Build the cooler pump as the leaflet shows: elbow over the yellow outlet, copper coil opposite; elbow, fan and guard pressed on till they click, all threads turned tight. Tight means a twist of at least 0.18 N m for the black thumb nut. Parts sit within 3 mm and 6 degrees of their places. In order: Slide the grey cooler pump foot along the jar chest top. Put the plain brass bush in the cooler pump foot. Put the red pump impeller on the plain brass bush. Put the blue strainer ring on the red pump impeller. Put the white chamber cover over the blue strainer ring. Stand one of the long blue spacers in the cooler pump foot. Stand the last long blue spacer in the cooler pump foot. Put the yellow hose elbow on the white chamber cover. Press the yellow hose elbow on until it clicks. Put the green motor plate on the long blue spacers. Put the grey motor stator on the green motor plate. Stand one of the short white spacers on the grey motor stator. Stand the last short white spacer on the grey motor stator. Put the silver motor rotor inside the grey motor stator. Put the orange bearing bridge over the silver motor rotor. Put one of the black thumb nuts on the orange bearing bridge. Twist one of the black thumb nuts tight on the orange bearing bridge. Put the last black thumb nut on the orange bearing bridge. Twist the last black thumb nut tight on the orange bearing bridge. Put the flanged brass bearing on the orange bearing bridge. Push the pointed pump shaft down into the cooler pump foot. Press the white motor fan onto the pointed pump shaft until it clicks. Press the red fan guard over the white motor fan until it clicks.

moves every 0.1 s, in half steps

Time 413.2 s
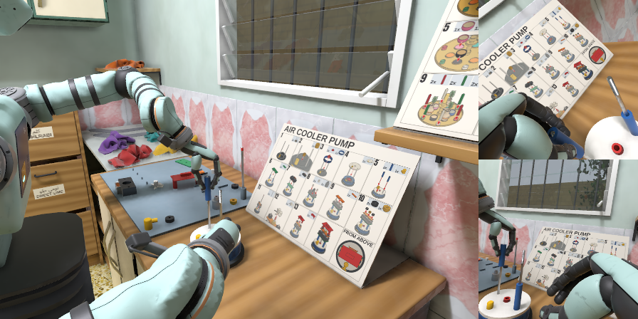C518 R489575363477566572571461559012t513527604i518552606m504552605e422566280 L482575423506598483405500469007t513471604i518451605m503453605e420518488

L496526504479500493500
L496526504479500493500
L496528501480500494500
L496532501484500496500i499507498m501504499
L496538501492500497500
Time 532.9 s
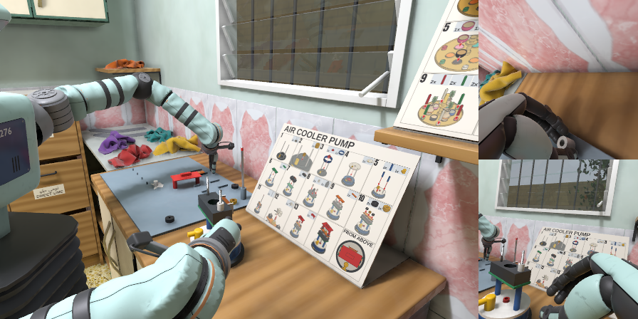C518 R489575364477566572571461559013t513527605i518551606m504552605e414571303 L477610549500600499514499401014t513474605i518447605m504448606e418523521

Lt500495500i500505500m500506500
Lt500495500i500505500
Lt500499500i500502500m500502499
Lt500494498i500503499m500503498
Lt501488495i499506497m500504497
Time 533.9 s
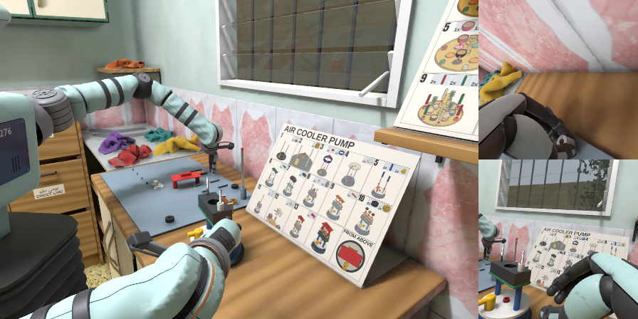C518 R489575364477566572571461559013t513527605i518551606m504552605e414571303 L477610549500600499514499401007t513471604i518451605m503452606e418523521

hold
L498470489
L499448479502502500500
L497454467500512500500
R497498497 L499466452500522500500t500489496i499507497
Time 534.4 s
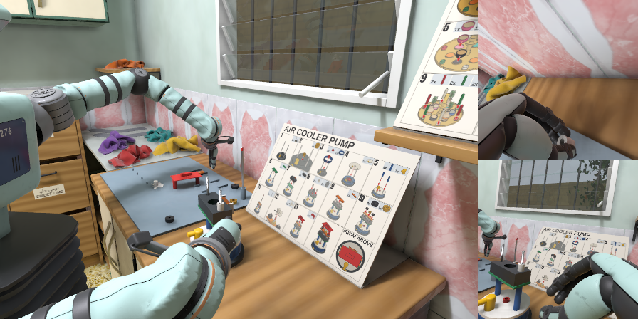C518 R489575364477566572571461559013t513527605i518551606m504552605e414571303 L477603544500600500510500400007t513471604i518451605m503452606e415518522

L501468434500530500500t500488496i499508497m501505498
L502468420500534500500
L503466413500536500500t500488496m500505497
L502466412498536502500
L502466410498536502500
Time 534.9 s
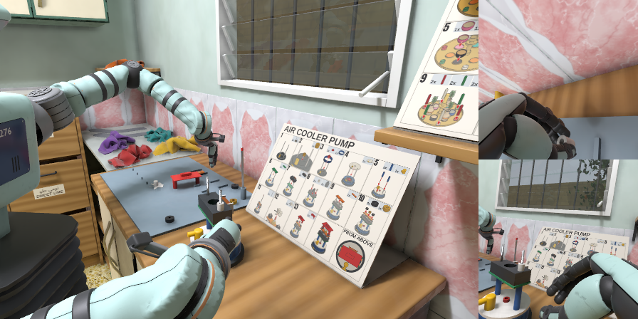C518 R489575364477566572571461559013t513527605i518551606m504552605e414571303 L478595523500600500477500403006t513471604i518451605m503452605e411513523

L502466410500536500500
L502466412500538500500
L502468412498536502500
L502466412498536500500
L502466412498536500500
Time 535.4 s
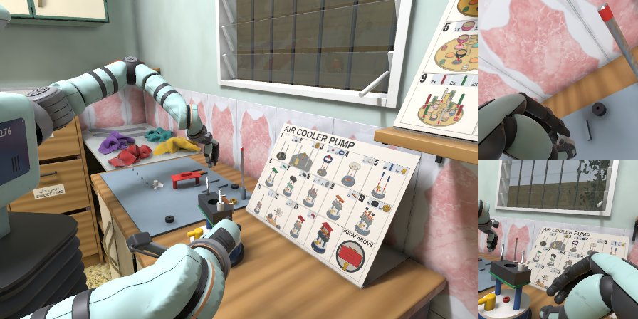C518 R489575363477566572571461559013t513527605i518551606m504552605e414571303 L479586499500600500445500416006t513471604i517451605m503452605e412510521

L502466410498536500500
L502466412500536502500t499488496
L502466412500536502500
L502466412498536500500
L502466412498536500500t499489496i500507497m501504498
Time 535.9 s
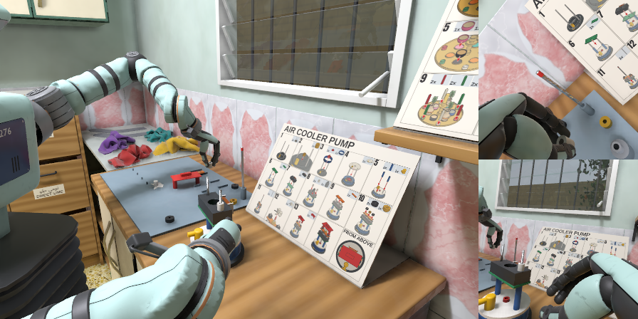C518 R489575363477566572571461559013t513527605i518551606m504552605e414571303 L480578474500600500420500440006t513471604i517451605m503452605e417507516

L502466412498536500500t499488496i500508497m501505498e526482469
L500466412498538500500e526484467
L502466412498538500500e526486467
L502466412498536500500
L501466414498536500500
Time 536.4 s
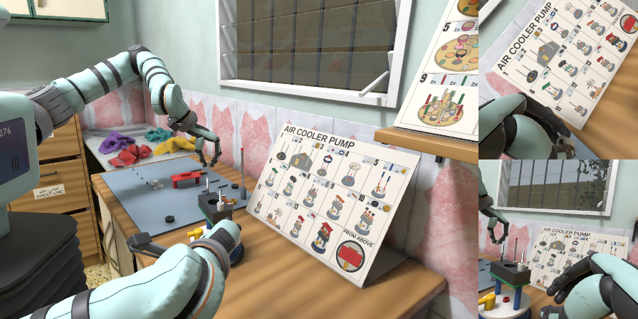C518 R489575363477566572571461559013t513527605i518551606m504552605e414571303 L481569450500600499404500471006t512471604i518452605m503452605e424502507

L501466414500536500500
L503466415498536500500
L502468418498536500500
L500474426498532500500
L500492447498522500500
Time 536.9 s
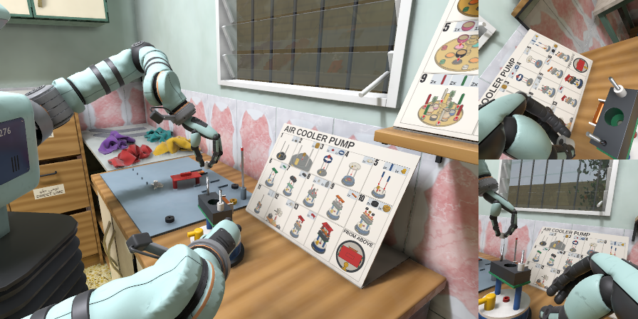C518 R489575363477566572571461559013t513527605i518551606m504552605e414571303 L482561427499600499400499505006t512471604i518452605m503452605e431500497

L499510469498512500500
L499512487
hold
hold
hold
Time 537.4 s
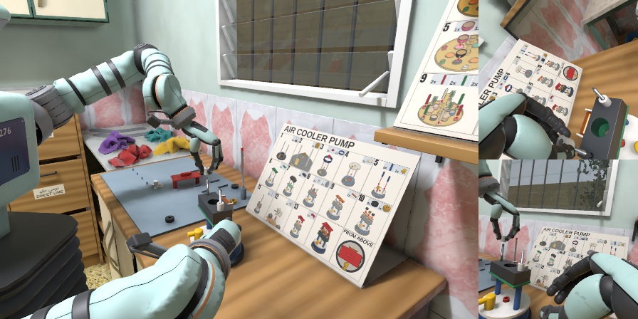C518 R489575363477566572571461559013t513527605i518551606m504552605e414571303 L482563423499600499401499510006t512471604i518452605m503452605e433501494

hold
Lt501488496
hold
L497498503
hold
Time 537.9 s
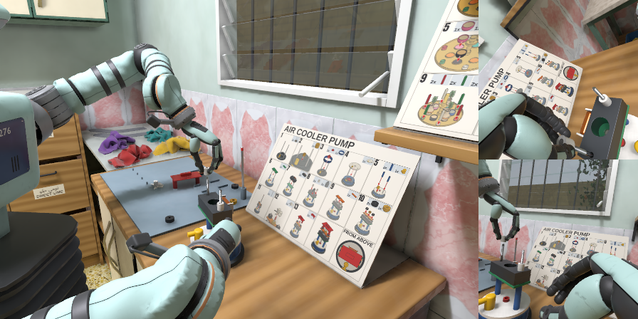C518 R489575363477566572571461559013t513527605i518551606m504552605e414571303 L482563423499600499401499510006t512471604i518452605m503452605e433502495

Lt501490497i499506498
Lt501492497i499505498m501505498
hold
L498496500500502498500m500504498
L498498500503502495500
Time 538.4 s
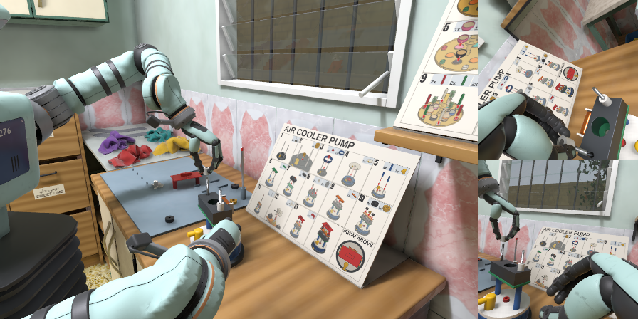C518 R489575363477566572571461559013t513527605i518551606m504552605e414571303 L482563423500600499401500511007t513471604i518452605m504452605e433502495

L498500502504500493500
L496500501504500493500
L496504499503500495500
L498512500
L498514502
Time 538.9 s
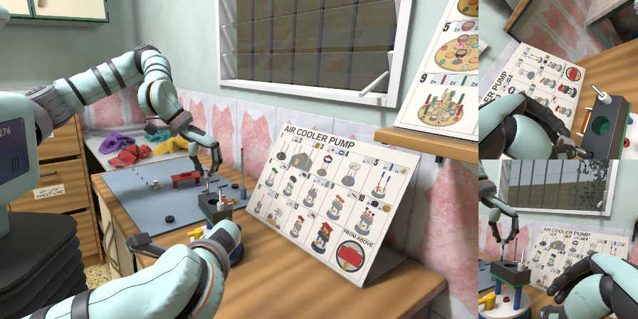C518 R489575363477566572571461559013t513527605i518551606m504552605e414571303 L482565423505600502401505511007t513471604i518452605m503452605e433502494

hold
hold
hold
L498508500
L500518500
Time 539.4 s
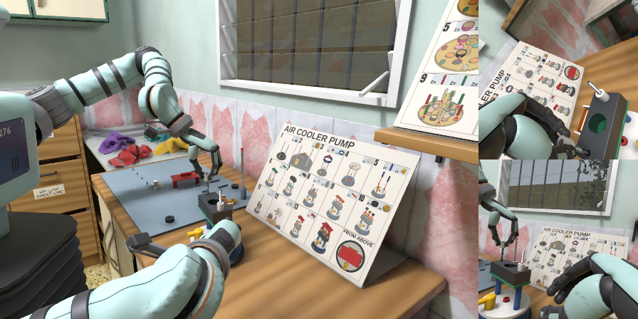C518 R489575363477566572571461559013t513527605i518551606m504552605e414571303 L482568423505600502401504511007t513471604i518452605m503452605e434503494

L500522502
L498522502
L498516502
L500506502500500498500
L498500502
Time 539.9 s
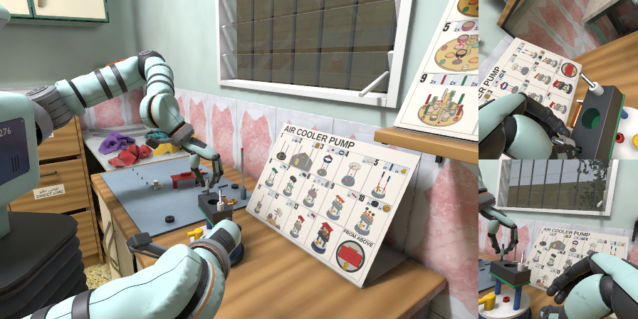C518 R489575363477566572571461559013t513527605i518551606m504552605e414571303 L482572423505600502401505511007t513471604i518452605m503452605e435506493

L496498501
L496500501
L496500499
hold
L500498498
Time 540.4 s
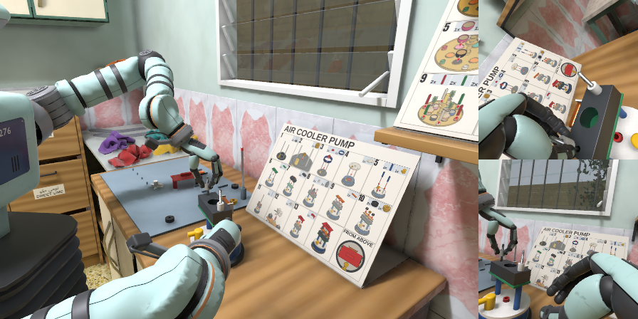C518 R489575363477566572571461559013t513527605i518551606m504552605e414571303 L482573423505600502401505511007t513471604i518452605m503452605e436506493

L500498500
L499500504
L497502503
L496504501
hold
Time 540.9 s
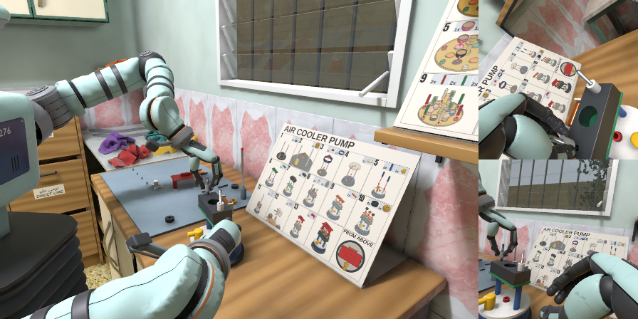C518 R489575363477566572571461559013t513527605i518551606m504552605e414571303 L482574423505600502401505511007t513471604i518452605m503452605e436507493

L498500500
hold
hold
L496506501t499491498
L496516501e506506493
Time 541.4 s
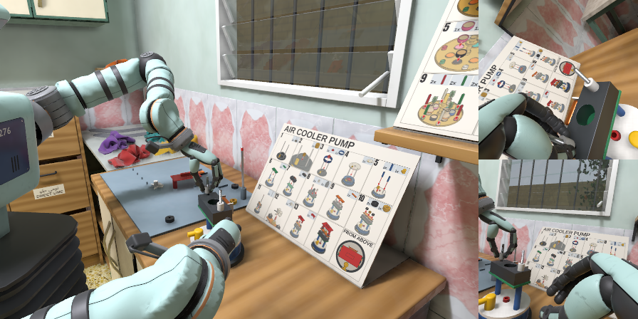C518 R489575363477566572571461559013t513527605i518551606m504552605e414571303 L482576423505600502401505511007t512471604i518452605m503452605e436508493

hold
hold
hold
L498498502
Lt500493498i499504499m501503499
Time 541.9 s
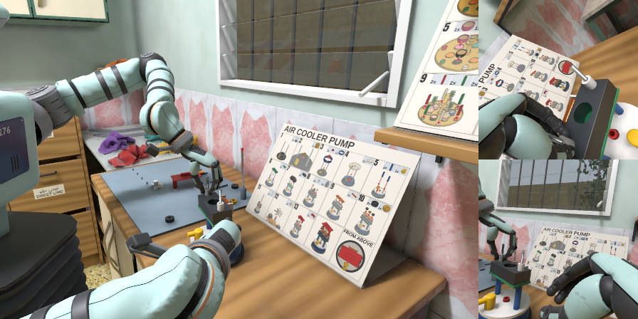C518 R489575363477566572571461559013t513527605i518551606m504552605e414570303 L482577423505600502401505511007t512471604i518452605m503452605e436508493

Lt500498500i500501500m500501500
Lt500501500i500499500m500499500
Lt500501500m500499500
Lt500502500i500498500m500498500
Lt500502500i500498500m500497500
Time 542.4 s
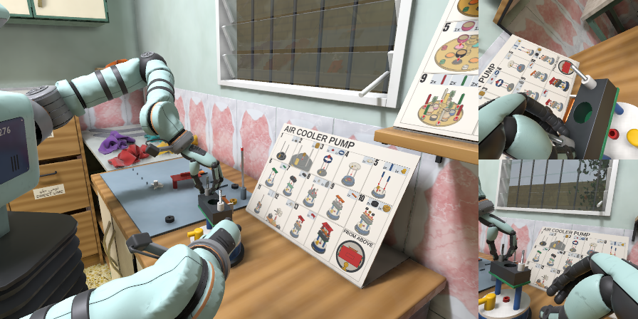C518 R489575363477566572571461559013t513527605i518551606m504552605e414570303 L482577423505600502401505511011t512473605i518449605m503450606e436508493

Lt500506500i500494500m500493500
Lt501507500i500492500m500492500
Li500494500
Lt501503500
hold
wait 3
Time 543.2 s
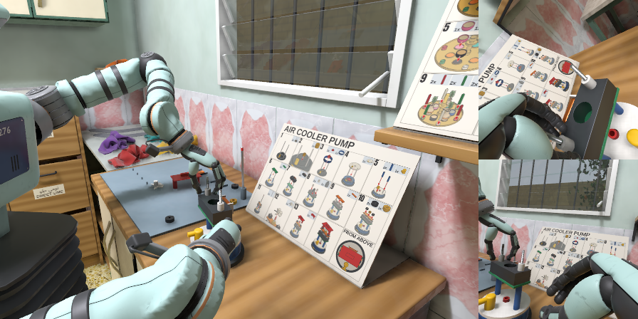C518 R489575363477566572571461559013t513527605i518551606m504552605e414570303 L482577423505600502401505511026t513480605i518442605m503441606e436508493

L498474510
L499458524t500501500i500499501m500499500
L500480555500498502500
L501512584499494504500i500499500
L503530597497494503500
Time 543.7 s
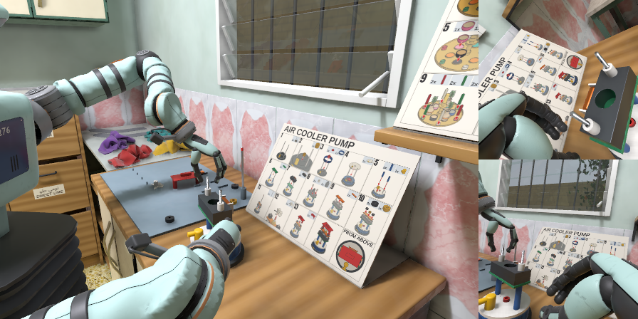C518 R489575363477566572571461559013t513527605i518551606m504552605e414570303 L482574434504600502400504509028t513481605i518441606m503440606e430507502

L503536597497496503500
L501538595499496504500
L501538595499496504500
L501536595497496503500
L500536590498494502500
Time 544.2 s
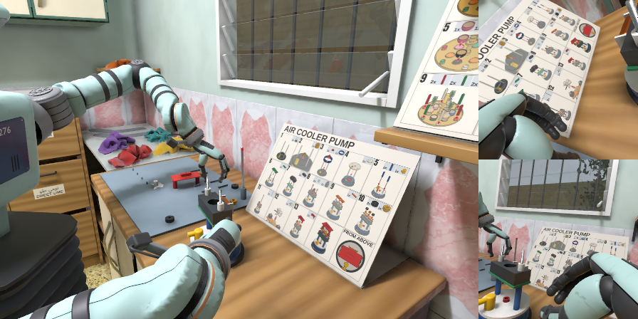C518 R489575363477566572571461559013t513527605i518551606m504552605e414570303 L483585461500600499400500505028t513481605i518440605m503440606e417514519

L501540568500496502500
L499540541e497510503
L500524518e502502498
Le505504497
hold
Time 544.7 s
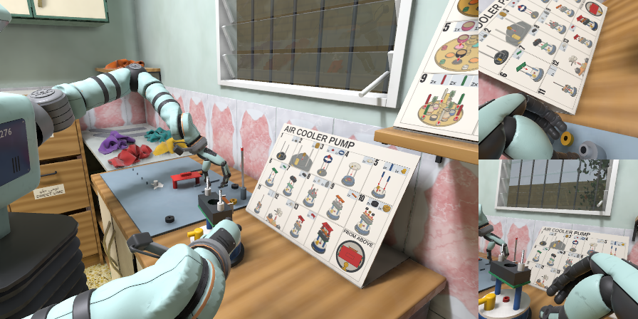C518 R490575363477566572571461559013t513527605i518551606m504552605e414571303 L484593471499600498400499503028t513481605i518440605m503440606e414516522

hold
hold
hold
hold
L498498498
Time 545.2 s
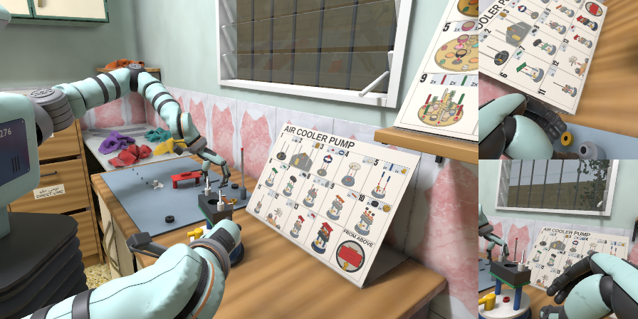C518 R489575363477566572571461559013t513527605i518551606m504552605e414571303 L484593471499600499400499503028t513481605i518440605m503440606e414516522

L497496497
hold
hold
hold
L498512498
L500526498
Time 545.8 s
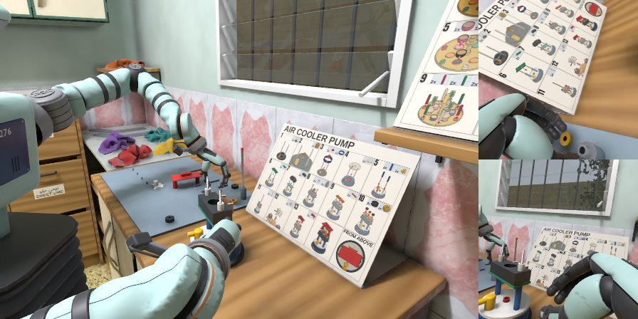C518 R489575363477566572571461559013t513527605i518551606m504552605e414571303 L483594471499600499400499503028t513481605i518440605m503440606e415517522

L500530498
L500532498502500498500
L498532498
L498526500
L498514500
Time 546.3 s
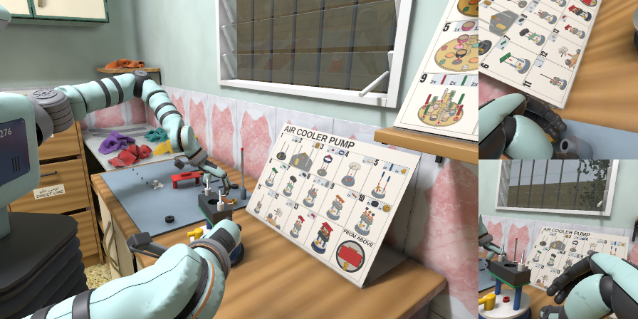C518 R489575363477566572571461559013t513527605i518551606m504552605e414571303 L484603471500600500400500503028t513481605i518440605m503440606e418521520

hold
hold
Lt500496500i500503500m500504500
Lt500494500i500505500m500506500
Lt500494500i500505500m500506500
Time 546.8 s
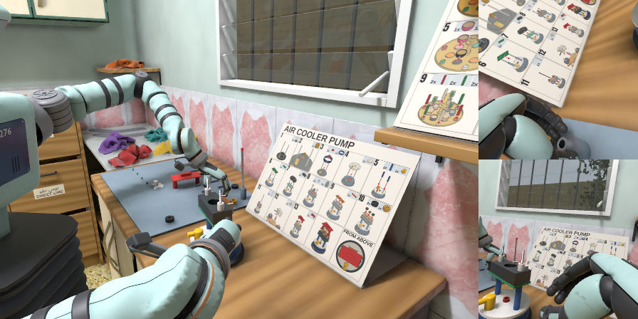C518 R489575363477566572571461559013t513527605i518551606m504552605e414571303 L484604471500600500400500503020t513477605i518444605m503445606e418522520

Lt500495500i500505500m500506500
Lt500495500i500505500m500506500
Lt500495500i500505500m500501499
Lt500499500i500505500
Li500505500
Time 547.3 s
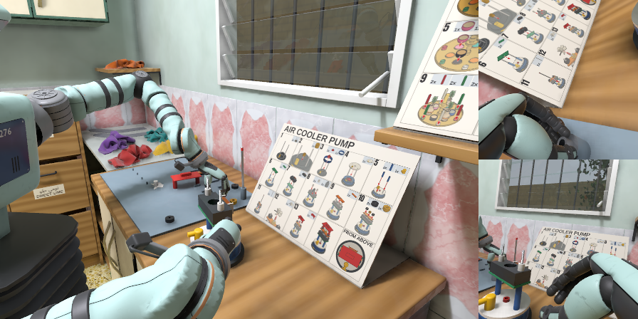C518 R489575363477566572571461559013t513527605i518551606m504552605e414571303 L484604471500600500400500503011t513473605i518451606m503448605e418522520

Li500506500
Lt500496499i500502499
Lt500492498i500503498m500502500
Lt500491497
Li499504499
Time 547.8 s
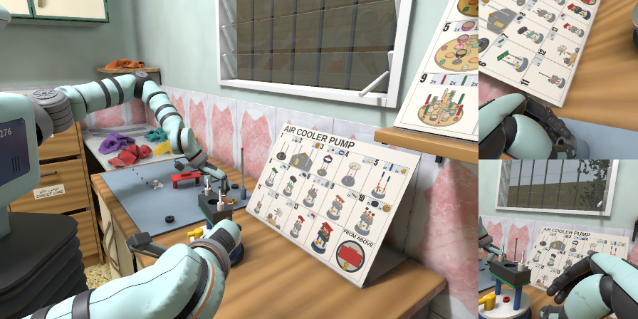C518 R489575363477566572571461559013t513527605i518551606m504552605e414571303 L484604471500600500400500503008t512470604i518452605m503448605e418522520

Lt501493498i499505498m501502499
Lt501493498i499506498m501503499
Lt501492498i500507498
Li500506498m500503499
L498492498
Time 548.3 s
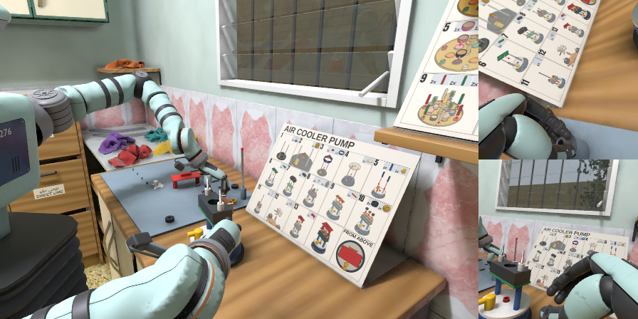C518 R489575363477566572571461559013t513527605i518551606m504552605e414571303 L484604471500600500400500503006t513470604i518455605m504449605e418522520

L497472493i499505498
L497448487t501492498m500505498
L498432465
L501424443500502500500t502491497
L501422431500504500500t502489496i500505498m500506497
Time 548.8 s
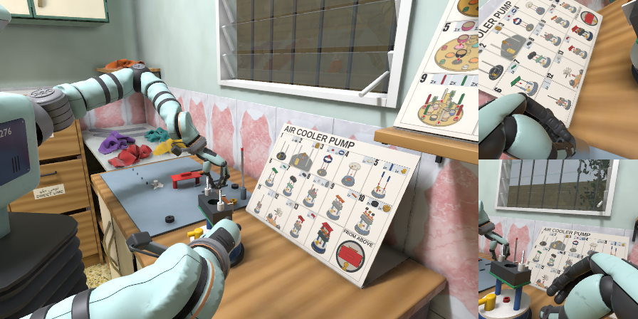C518 R489575364477566572571461559013t513527605i518551606m504552605e414571303 L484589461500600499400500504004t513469604i518455604m503449605e418516519

L500424428t501488496e529464462
L500426426500502500500i499506498m501507497
L500426428500504500500
L500426428
L500426428500502500500
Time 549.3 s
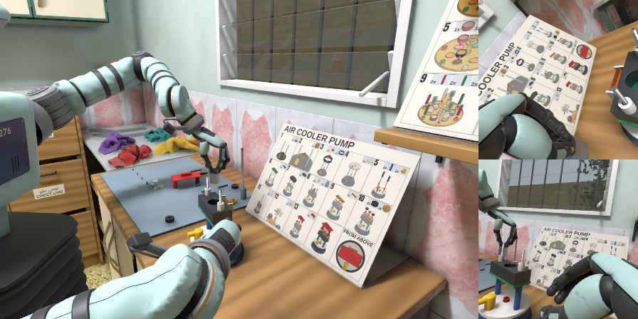C518 R489575363477566572571461559013t513527605i518551606m504552605e414571303 L485569441500600500400500507003t514468604i517456604m503449605e425507508

L500426428
L500426428500502500500
L500426428498504500500
L499432430498504500500
L499452432e518474440
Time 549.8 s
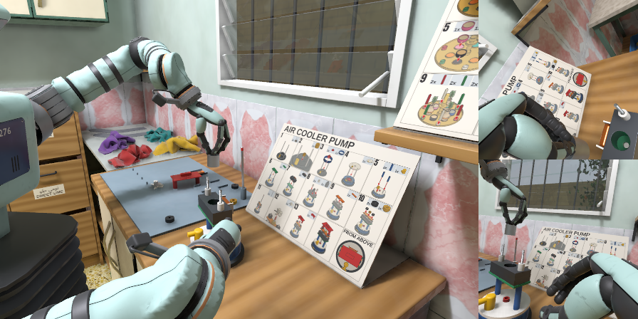C518 R489575363477566572571461559013t513527605i518551606m504552605e414571303 L486551421500600499400500509003t514468604i517456604m503449605e431497494

L500480436500502500500e519484443
L500516455
L499544477498502500500t500489496i500504499
L497556493
L498558502
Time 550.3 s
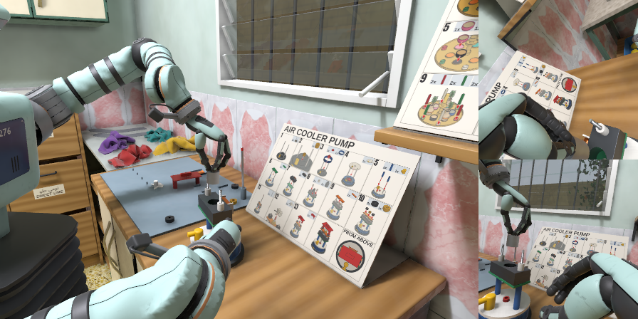C518 R489575363477566572571461559013t513527605i518551606m504552605e414571303 L486560413499600499401499511003t513468604i518456605m503449605e436498485

L497556503t500488496i500505498m500509496
L496548501
L496526499
hold
hold
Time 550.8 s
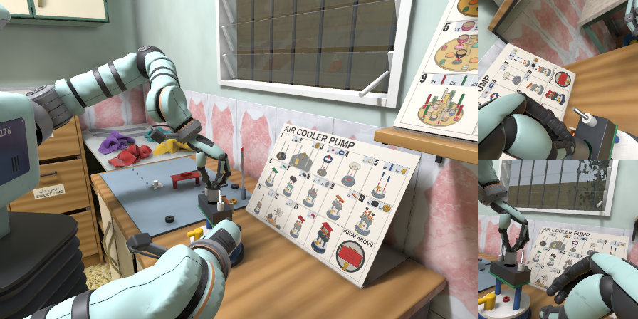C518 R489575363477566572571461559013t513527605i518551606m504552605e414571303 L486569413499600499401499511002t514467604i518457604m502449605e438503484

hold
Lt499489496i499503499
hold
L499496504
hold
hold
